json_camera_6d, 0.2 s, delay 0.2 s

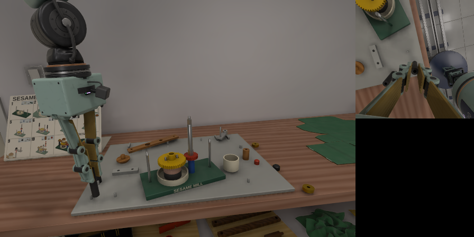R -224 134 496, 6 95 30, -29 30 -91, 16. Base. Camera 372, -6 -95 -30
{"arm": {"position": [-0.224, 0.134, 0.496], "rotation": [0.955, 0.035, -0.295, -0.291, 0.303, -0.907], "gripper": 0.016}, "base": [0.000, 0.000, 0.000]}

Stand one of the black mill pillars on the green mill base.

{"arm": {"position": [-0.183, 0.070, 0.495], "rotation": [0.996, -0.030, -0.088, -0.075, 0.304, -0.950], "gripper": 0.014}, "base": [0.000, 0.000, 0.000]}
